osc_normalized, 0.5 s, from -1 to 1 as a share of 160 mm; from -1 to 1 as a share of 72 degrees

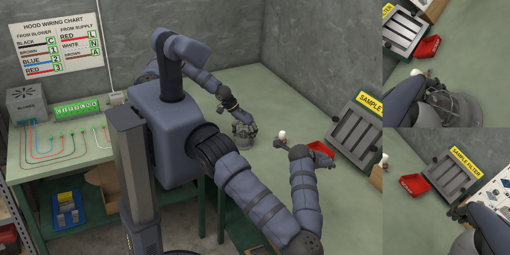R 455 -264 1022, 19 4 -98, 96 20 19, 96, tips 15 -12 123, 21 106 124, 4 106 125, -13 107 122, -28 104 102. L 483 174 908, 0 0 -100, -61 79 0, 61, tips 15 -10 125, 22 -87 125, 4 -86 125, -13 -77 121, -28 -80 109. Base. Camera -384 -891 1911, 40 71 -57, 86 -51 -3

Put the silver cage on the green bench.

[0.000, 0.000, 0.000, 0.000, 0.000, 0.000, -1.00, 0.000, 0.000, 0.000, 0.000, 0.000, 0.000, 0.000, 0.000, 0.000, 0.000, 0.000, 0.000, 0.000, 0.000, 0.000, -0.002, -0.010, 0.017, 0.002, 0.001, 0.536, 0.03, 0.000, 0.000, 0.000, 0.000, 0.000, 0.000, 0.000, 0.000, 0.000, 0.005, 0.000, 0.000, 0.000, 0.000, 0.000, 0.000, 0.000, 0.000]
